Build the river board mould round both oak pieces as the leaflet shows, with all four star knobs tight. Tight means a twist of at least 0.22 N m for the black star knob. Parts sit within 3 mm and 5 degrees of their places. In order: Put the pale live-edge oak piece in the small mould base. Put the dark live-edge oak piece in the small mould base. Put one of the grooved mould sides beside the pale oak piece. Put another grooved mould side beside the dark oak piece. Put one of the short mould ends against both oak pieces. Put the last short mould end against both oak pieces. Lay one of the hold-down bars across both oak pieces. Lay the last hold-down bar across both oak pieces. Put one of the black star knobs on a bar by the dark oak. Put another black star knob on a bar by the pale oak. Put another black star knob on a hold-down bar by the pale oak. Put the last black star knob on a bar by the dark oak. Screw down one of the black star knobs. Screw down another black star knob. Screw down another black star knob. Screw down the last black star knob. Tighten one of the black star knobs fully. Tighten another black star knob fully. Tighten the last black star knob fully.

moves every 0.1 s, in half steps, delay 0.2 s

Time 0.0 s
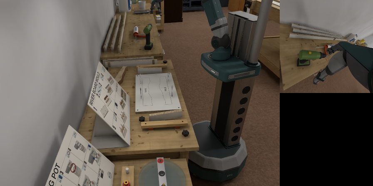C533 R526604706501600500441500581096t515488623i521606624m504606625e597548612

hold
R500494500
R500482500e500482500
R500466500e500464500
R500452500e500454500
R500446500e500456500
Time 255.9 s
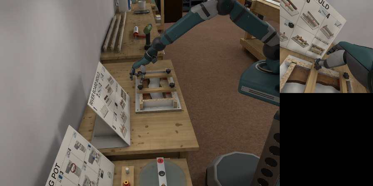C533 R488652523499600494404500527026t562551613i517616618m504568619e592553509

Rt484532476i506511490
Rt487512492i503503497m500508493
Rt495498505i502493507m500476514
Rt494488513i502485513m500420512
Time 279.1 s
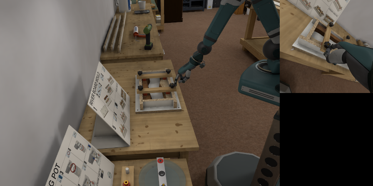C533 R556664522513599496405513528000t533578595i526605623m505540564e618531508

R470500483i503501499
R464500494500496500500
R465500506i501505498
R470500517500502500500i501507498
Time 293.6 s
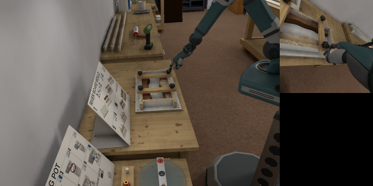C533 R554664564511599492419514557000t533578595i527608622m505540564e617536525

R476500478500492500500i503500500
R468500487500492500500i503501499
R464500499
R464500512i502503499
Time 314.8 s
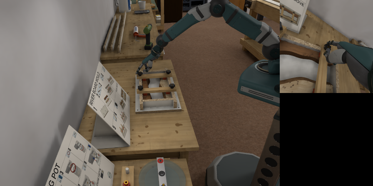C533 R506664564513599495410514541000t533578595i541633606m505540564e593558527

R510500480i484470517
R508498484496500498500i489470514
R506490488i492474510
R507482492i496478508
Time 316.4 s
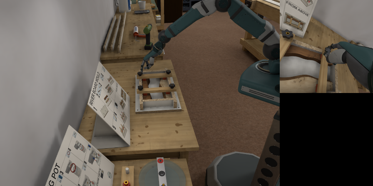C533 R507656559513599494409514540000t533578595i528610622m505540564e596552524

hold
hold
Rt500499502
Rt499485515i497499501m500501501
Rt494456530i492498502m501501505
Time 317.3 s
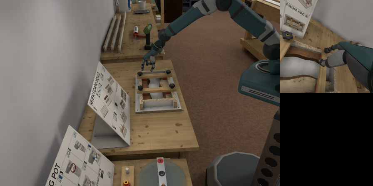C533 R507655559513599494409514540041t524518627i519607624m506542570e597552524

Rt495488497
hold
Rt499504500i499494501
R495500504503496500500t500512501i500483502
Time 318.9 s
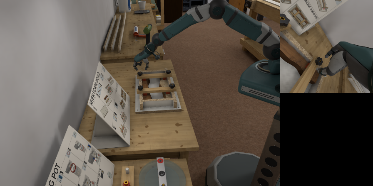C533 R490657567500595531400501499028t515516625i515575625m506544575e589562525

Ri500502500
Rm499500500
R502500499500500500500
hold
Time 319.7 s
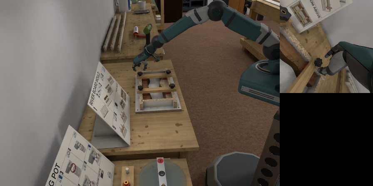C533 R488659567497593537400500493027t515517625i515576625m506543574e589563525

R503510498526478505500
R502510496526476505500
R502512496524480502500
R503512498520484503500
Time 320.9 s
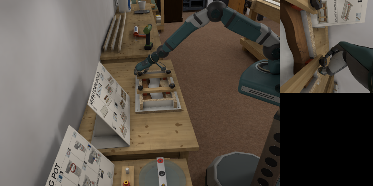C533 R489665567481579558405500469027t515518625i515576625m506543574e588564524

Rt500505500i500495500
Rt500505500i500495500
Rt500505500i500495500
Rt500505500i500495500
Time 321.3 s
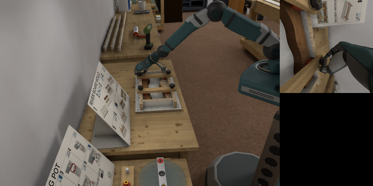C533 R489665567481579558405500469018t516524625i516570626m506543574e588564524

R500500500t499505500i499500500
Rt500503499i500496499
Rt501514496i502485496m500500498
Rt502524491i503475491m500500497
Rt503528490i504472489
Ri504472489m500500497
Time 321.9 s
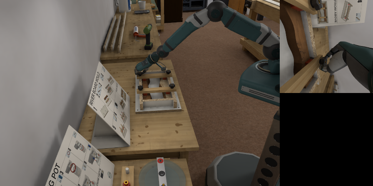C533 R489665567481579558405500469012t515528624i515567625m506543572e588564524

R500498500496502498500t504528490m500500497
R500496503490508497500m500500497
R498496504482514496500t504528489m500500497
R498496504476520495500
R499496506474524495500m500500497
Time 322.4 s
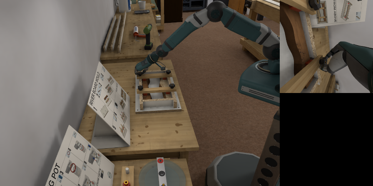C533 R489665567484582555404500473012t514528624i515566625m506544569e588565524

R498496507472526496500
R499496508473526497500i504474490m500500497
R502494509474528499500
R502494509474530499500t509530489m500501498
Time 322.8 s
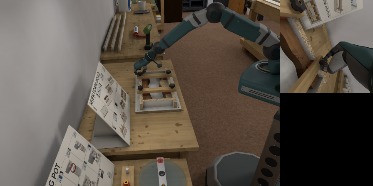C533 R488665567496592540401500490013t511527624i516565625m506544566e587567525

R502496509476530501500
R503496510477530502500
R503496510477532502500
R503496510476532505500t512530489
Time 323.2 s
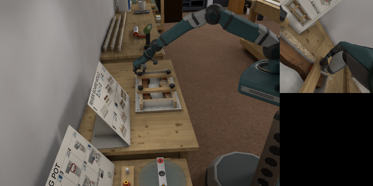C533 R488665567502597523401499510013t510527624i515565625m506545563e586568527

R504496509478532507500
R506496511478532507500
R506498511478532507500
R507498510479532508500t514530489i504475491
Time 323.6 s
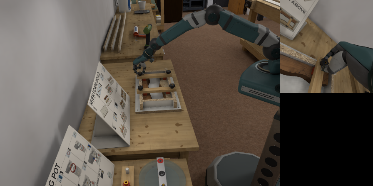C533 R488665567501600508405499530013t509527624i515565625m506545563e587569528

R507498510480532510500
R507498510481532511500t516530489
R507500510483528510500
R507500510486522508500t518530489
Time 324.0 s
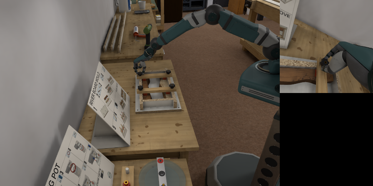C533 R488665567494599492415499553013t507527624i515566625m506545563e587568529

R509500508490516507500
R508500507495510504500
Rt519531488
hold
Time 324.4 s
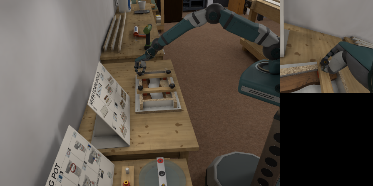C533 R488665568486598485423499563013t508528624i515566625m506545563e588567529

hold
Rt512519495i502484495
Rt502503500i500497500
Rt500498500i500502500
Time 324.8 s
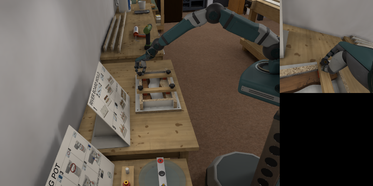C533 R488665568486598485423499564013t507527624i515567625m506545563e588567529

Rt500496500i500504500
Rt502491500i500507500m500500502
Rt505489500i500510499m500499506
R501500502t506493500i500507499m500498507
Rt505498500i500502499m500499507
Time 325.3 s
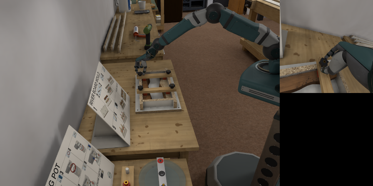C533 R489665568486598484424500565025t509519624i515574626m506544565e588567529

Rt503501500i500499500m500500505
Rm500501504
hold
Rt501501500
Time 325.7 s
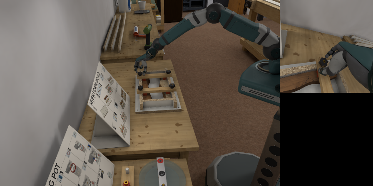C533 R489665568486598484424500565028t514517624i515576625m506543573e588567529

hold
R500492500500500500500
R500476497500498500500
R500462490502494499500
R500458480506488498500
R501466467510482497500
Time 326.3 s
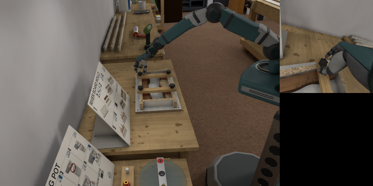C533 R489661568487598485423499564027t515518624i515576625m506544574e589565528

R500474456514476495500
R499484448515470494500
R497492442518466494500
R499498441518466494500
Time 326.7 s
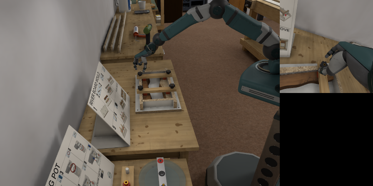C533 R489655561491599491414497552027t515518624i515576625m506544574e591559524

R501500440518466494500
R501500440519466496500
R498500440519466496500
R499500441519468496500
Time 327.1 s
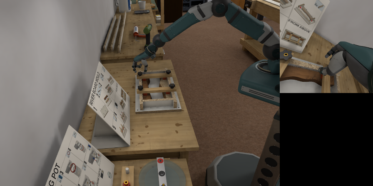C533 R489654549496600504404495528027t515518624i515576625m506544574e591556518

R501502440519468496500
R501500440519466496500
R501500440519466496500
R502502442519468499500
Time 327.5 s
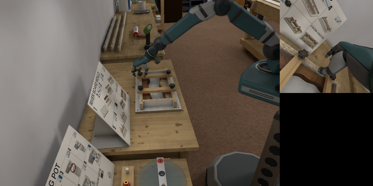C533 R489654537496598518400495503027t515518624i515576625m506544574e591554513

R502508446516472498500
R500512456514476499500
R501518467512482499500
R500518480507488500500
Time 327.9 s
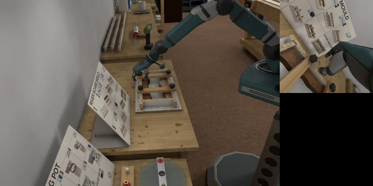C533 R489655526492595529402498479027t515518624i515576625m506544574e591553508

R500510490
hold
hold
hold
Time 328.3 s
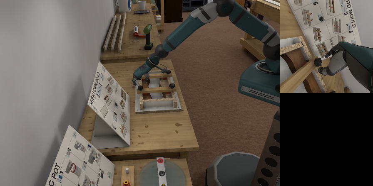C533 R489658523490594533404500472027t515518624i515576625m506544574e590554507

R500502500496504498500
R500504500492508499500
R500504503489514498500
R498506504486518498500
R498506504483520497500
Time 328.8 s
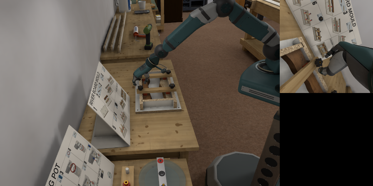C533 R489659522492595530403499476027t515518624i515576625m506544574e590555507

R500508503483522497500
R500510503486518498500
R500514503490512497500
R500520500494506499500
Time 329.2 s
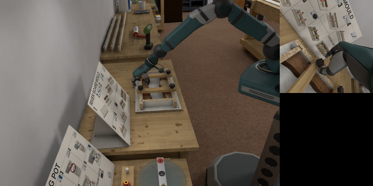C533 R489660523498598519400499491027t515518624i515576625m506544574e589556508

R500520500
R500514500
R501504502500500500500
hold
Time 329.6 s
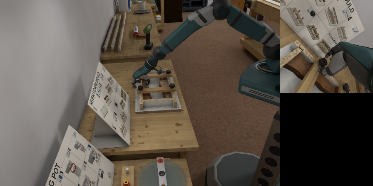C533 R489664523499599516400500495027t515518624i515576625m506544574e587559508

R500500500t500504500i500496500
hold
R500500500i500496500
Rt500503500i500496500
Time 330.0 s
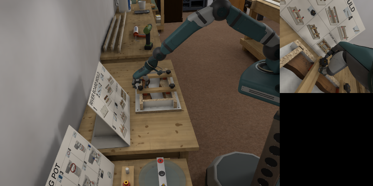C533 R489665523499599516400500495023t515520624i515574625m506544574e587559508

Rt500503500i500496500
Rt500503500i500496500
Rt500503500i500496500
Rt500503500i500496500
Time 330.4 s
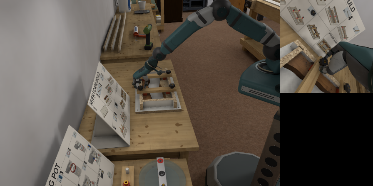C533 R489665523499599516400500495018t515524624i515570625m506544574e587559508

Rt500503500i500496500
Rt500501500i500498500
Rt501511497i502489497m500500498
Rt502521494i503479493m500500497
R500500500500502500500t503526491i504474490m500500497
R500500500496506501500m500500497
R501498502492512499500t503526491i504474490m500500497
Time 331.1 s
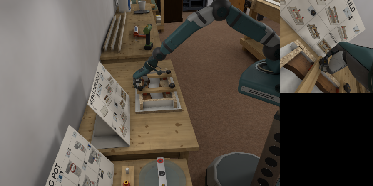C533 R489665523499599516400500495012t515528624i516566625m506544572e587559508

R500498503487518499500m500500497
R500500503483524500500m500500497
R501500502481526501500m500500497
R502500503480528503500
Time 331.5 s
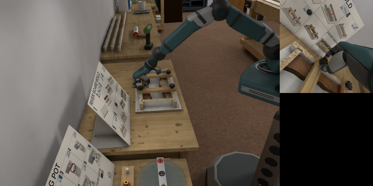C533 R489665523500600508400500506012t515528624i519566625m506544568e587559509

R502500503479530505500t506526491m500500497
R502500503479530505500
R502500503480528507500
R502500503480528507500t509526491m500501498
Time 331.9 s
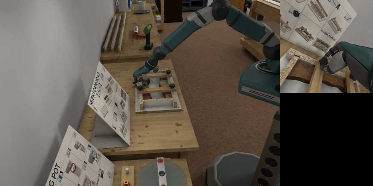C533 R489665523498600493404499527011t512529624i520566625m506544565e588558510

R502500503482528509500
R502500503480528510500
R504500502479528513500
R504500502479528513500
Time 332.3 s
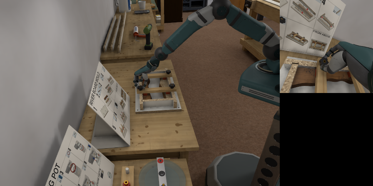C533 R489665523490597480411500546012t513529624i519566625m506545563e588558511

R504500502481526514500t508526490i500473489
R504500502480526517500
R504500502480524517500
R506500501481522519500i505475491
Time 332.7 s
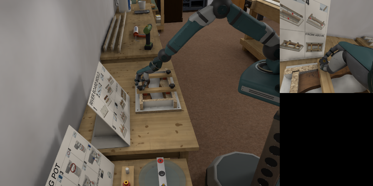C533 R489665523475592470422500563012t516528624i515566625m506545563e589557511

R506500501483520517500
R503500500485518516500
R502500499488512514500
R502498499492508509500i500474489
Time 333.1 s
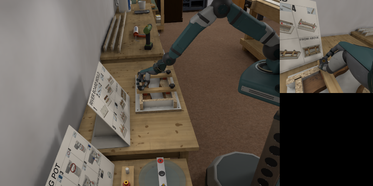C533 R490665524459583463433500575012t518528624i519566625m506545563e589557512

R499498498496504505500
hold
Ri505476491
hold
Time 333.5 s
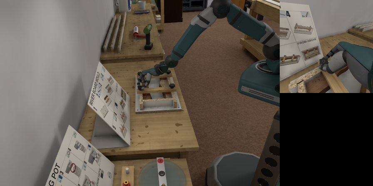C533 R489665524452579462437499578012t517528624i515565625m506545563e589557512

Rt503521493i503482494
Rt501507498i499493498
Rt500499500i499501500
Rt500497500i499503500
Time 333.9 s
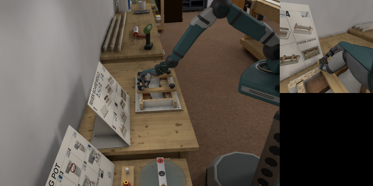C533 R490665524452579462437499578013t518527624i517565625m506545563e589557512

Rt500495500i499505500
Rt499490500i499510500m500499505
Rt498492500i499508500m500499506
Rt498496500i500505500m500500506
